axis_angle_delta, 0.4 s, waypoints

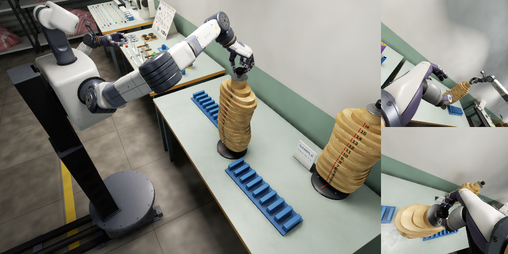R 588 -459 497, 0 0 -100, 79 -62 0, 26, tips 15 26 124, 24 67 125, 6 67 125, -10 43 56, -22 42 51. L 395 252 476, 0 -100 1, -100 0 -8, 44, tips 15 -17 125, 23 -76 126, 6 -77 125, -10 -40 66, -21 -39 59. Base. Camera -110 -998 998, 44 58 -69, 76 -65 -6

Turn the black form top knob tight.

right position: 0.0 -0.1 0.0; rotation: 0.00 0.00 -1.00 48.3; gripper: 1.1; thumb: 0.2 2.1 -0.6; index: -0.1 -0.9 -0.2; middle: 0.0 -0.9 -0.3; ring: 0.0 0.0 0.0; little: 0.1 -0.1 0.0
left position: 0.0 0.0 0.0; gripper: 4.5; thumb: 0.0 0.0 0.0; index: 0.0 0.0 0.0; middle: 0.0 0.0 0.0; ring: 0.0 0.0 0.0; little: 0.1 0.0 -0.1
base: -0.1 0.0 0.0
